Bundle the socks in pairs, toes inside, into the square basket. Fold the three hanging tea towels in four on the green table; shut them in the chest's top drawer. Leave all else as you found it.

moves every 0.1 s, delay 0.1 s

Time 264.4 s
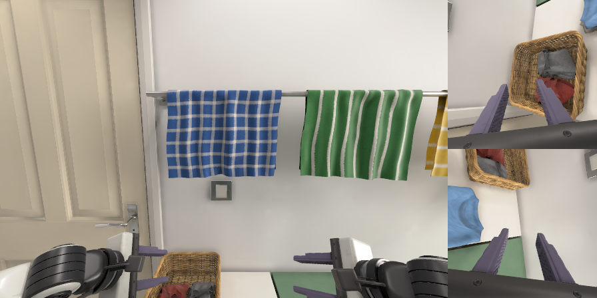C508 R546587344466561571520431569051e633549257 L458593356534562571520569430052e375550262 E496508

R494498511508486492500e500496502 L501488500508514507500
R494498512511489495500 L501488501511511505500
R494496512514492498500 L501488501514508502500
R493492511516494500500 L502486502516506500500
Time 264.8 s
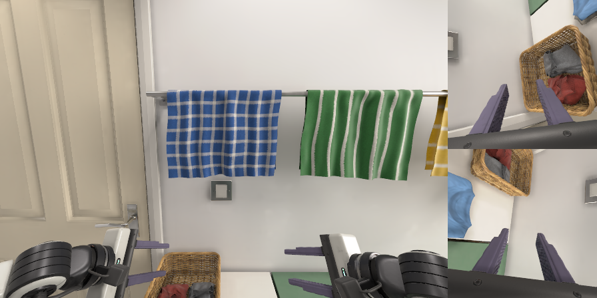C508 R543585349459554573501420560051e633549257 L459587356542554573500580440052e372550258 E496508

R493490511517496501500 L502486503517504499500
R493489510516497501500 L503486504516504499500
R493488509515497501500 L503486504515504499500
R491489508513497501500e498521500 L503487504513503499500
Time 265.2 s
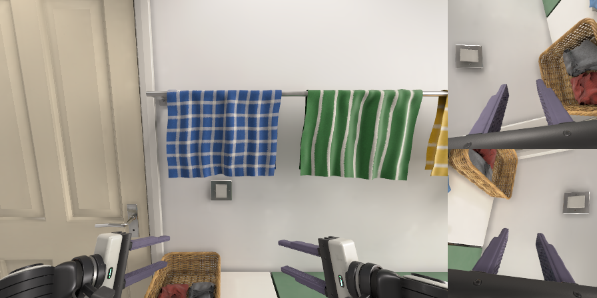C508 R540581354453535581498408538051e633552256 L460581358548534581497592462052e371555254 E496508

R491491505510497501500e497530498 L502491503509502499500
R498493504507498501500e496533494 L502493503507501499500
R501494505506499500500e496531493 L502494502506501499500
R499494505507499500500e494527496 L502494502506501499500e502514498
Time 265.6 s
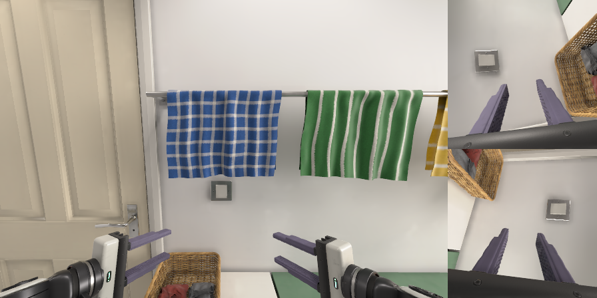C508 R538577356450523583497403525051e631566254 L461577359551522583498597475052e371560252 E496508

R498493505507499501500e493526496 L502493503507501499500e503519497
R497490506510498501500e489534495 L503490504510502499500e507530495
R496485508514498501500e485540494 L503486506514503499500e510541493
R497483510516497502500e482538495 L501485507516503499500e514543493
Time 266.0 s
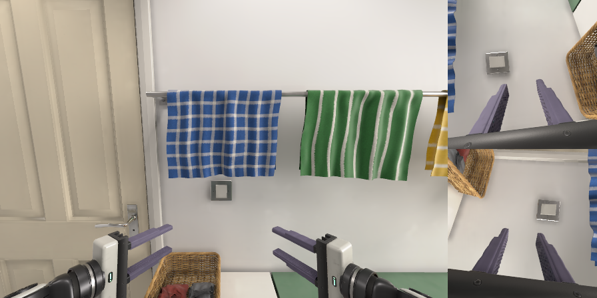C508 R536574359447511584497401511051e626580252 L462573360554511584498599489052e373572251 E496508

R497483511516497501500e482532497 L500483507517503499500e515537495
R498484510516498501500e482528499 L500483507517503499500e516532498
R499484509517498501500e482525500 L500484507517502499500
R500484509517499500500 L500484507517501499500
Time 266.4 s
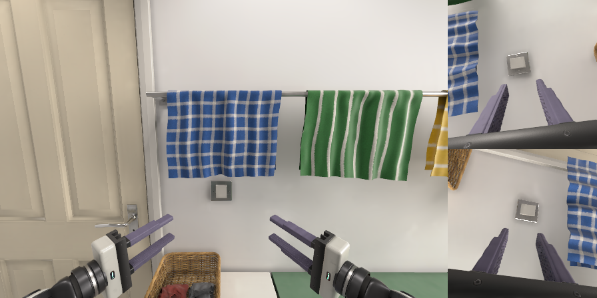C508 R535566363444489582499401486051e619592252 L462566364558489581500599514052e380586249 E496508

R500485508516500500500 L500484506516500499500
R500484508516500501500 L500485506516499500500
R500484508516500501500 L500485507516500500500
R500485507515500500500 L500486507515500499500
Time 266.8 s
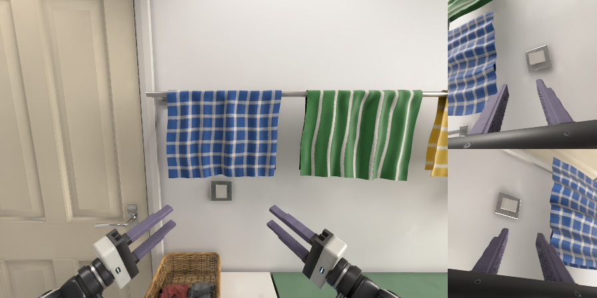C508 R535559367443469576500408462051e612599255 L462559366558469575500592539052e387594252 E496508

R499486507514500500500 L500485506514500499500e511504512
R500485507514500500500e493498515 L500486506514500500500e508499514
R500485506514500500500e496494516 L500486507514500500500e509497516
R500486506513500500500e495494516 L501487507513500500500e509496517
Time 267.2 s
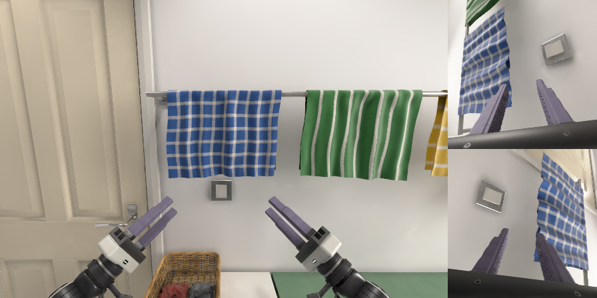C508 R535552370443453567499419442051e609598261 L462553369558452566501581558052e392594258 E496508

R500487506513500500500e494494517 L500487506513499500500e508493517
R500486505512500500500e495492517 L500488506513499500500e508492518
R500487505512500500500e496491517 L500488506512500500500e508491518
R500492503508500500500e497493512 L500492504507500500500e506493512
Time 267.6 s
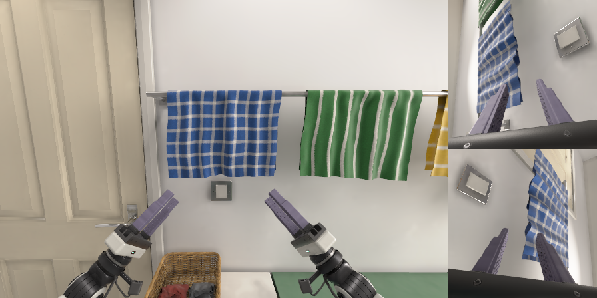C508 R535546372443440556499432427051e606595269 L462547372558440555500568574052e396591266 E496508

R500497501 L499497502502500500500
hold
L500500500500500500500
hold
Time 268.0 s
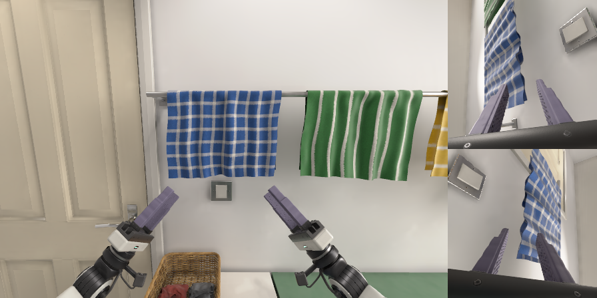C508 R535545373443438553499436424051e606594270 L462545373558437552501564576052e396590267 E496508

L500500500
hold
R500498502 L500498501
R501492506e501493507 L501492504e498493505
R501486509e503487511 L501486507e497487509
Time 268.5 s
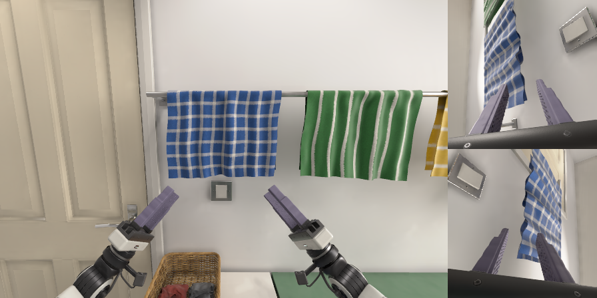C508 R535543374443438553499435424051e606593271 L463544374558437552501564577052e396589268 E496508

R501484510e503485512 L501484508e497485510
R500484510e502485512 L501485508e498485510
R500485511e502484512 L500485508e498485509
R500485509e502485511 L500485507e498486508
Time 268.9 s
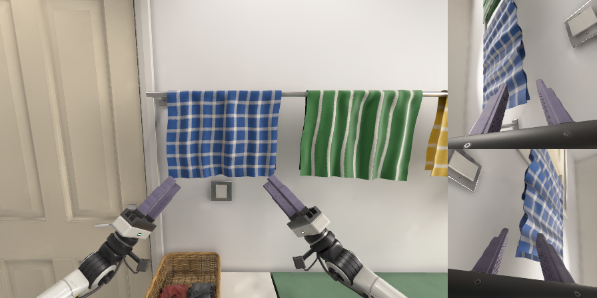C508 R535536379443438553500436424051e607586276 L463537377558437552501564577052e395582273 E496508

R501486504e503489506 L500486504e498490505
R501488501e504491503 L500488501e498494502
R500489499501500500500e504492503 L500488499e498496501
R500489498e504494501 L500489498e497497500
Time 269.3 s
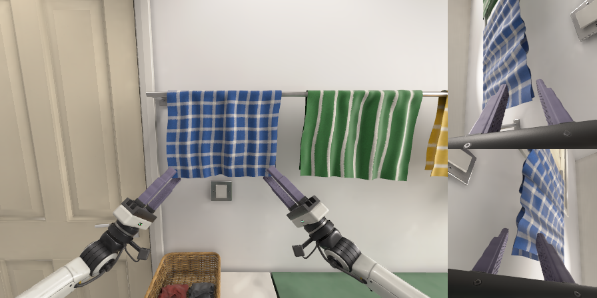C508 R536530380443437553499436423051e609582278 L463531378558437552500564576052e394578274 E496508

R500490495e504497498 L500490494e496498497
R499492492500500500497e505499496 L500491491500500500497e495499495
R499494493 L500494493e496500497
R500495496 L500496497e498500499
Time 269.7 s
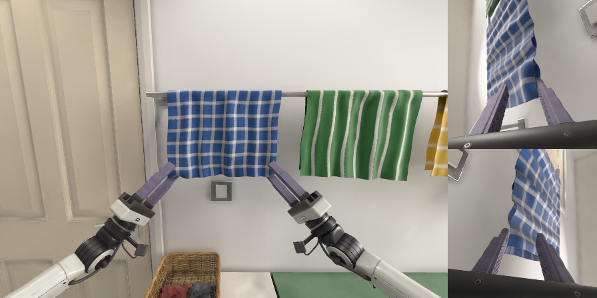C508 R535527377443437553499436423050e611581277 L463527375558438553500565576052e392578273 E496508

R501495497500500500497 L500496498e499500499
R500496498500500500489 L500496498501500500488e499499499
R500499500 L500499500e500499500
R500502503500500500491 L500502503500500500491e501499502
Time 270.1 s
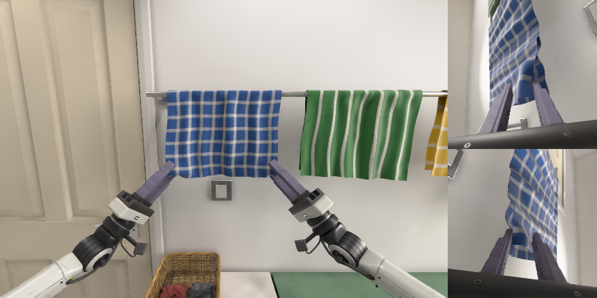C508 R536525377443437553499436423037e611580277 L463526375558437552500564577037e392578272 E496508

R500503504 L501503504
R500503504500500500491 L500503504500500500490
R500503504 L500503504
R500504504500500500491 L500503504500500500491
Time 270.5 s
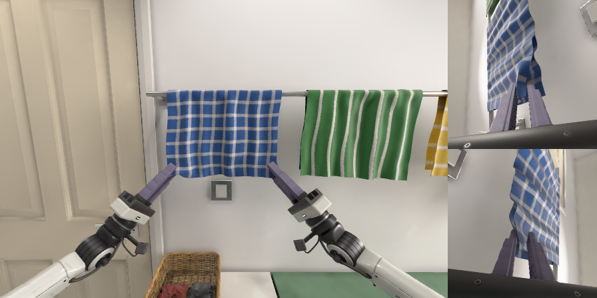C508 R536526378443437553499436423019e610580278 L463527377558437552501564577018e393577273 E496508

R500504504 L500504504
R500503504500500500495 L500503504500500500494
R500503504500500500495 L500503504500500500494
R500503504 L500503503500500500495
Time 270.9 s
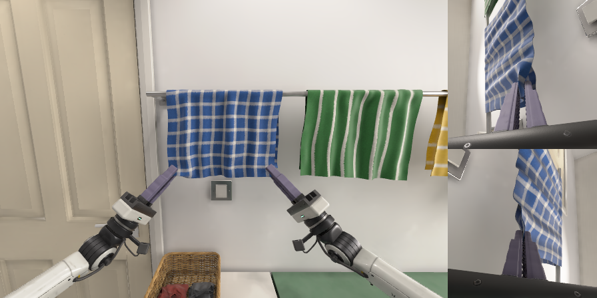C508 R536528380443437553499436423003e609580279 L463529378558437552500564577010e394577275 E496508

L500502502500500500495
L500500501500500500495
hold
hold
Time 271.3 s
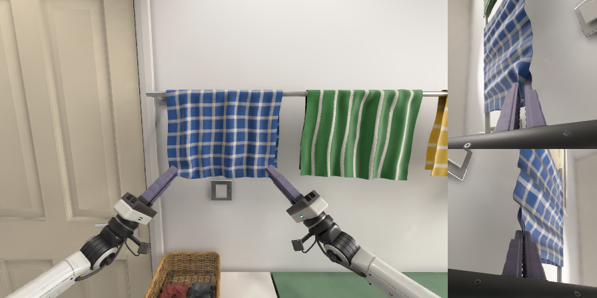C508 R536528381443437553499436423003e609580279 L463529379558437552500564577009e394577275 E496508

hold
hold
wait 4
R500498491499500500500 L500498491499500499500
R500497481 L500496482
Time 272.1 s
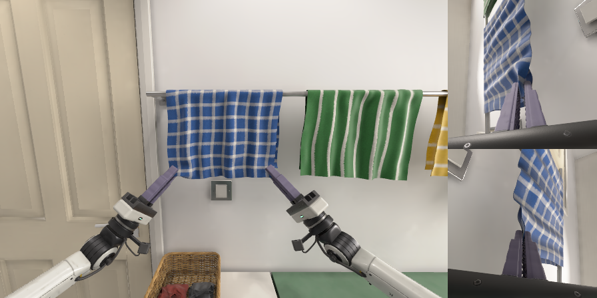C508 R536528380443437553499436423003e610580278 L463529378558437552500564577009e393578274 E496508

R500496474499500500500 L500494477499500500500
R500495473499500500500 L500494476
R499495473499500500500 L500495475499500500500
R499495473499500501500 L500494475499500500500
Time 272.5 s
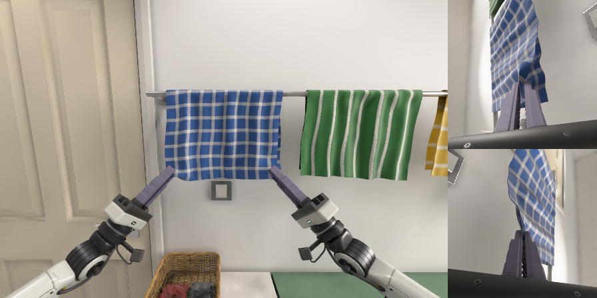C508 R536526369443439555499434425003e615584270 L463527368557438554500566575009e387581266 E496508

R500495475 L500494477499500500500
R500496479499499500500 L500495481
R500497488 L500497489
R500499496 L500499496
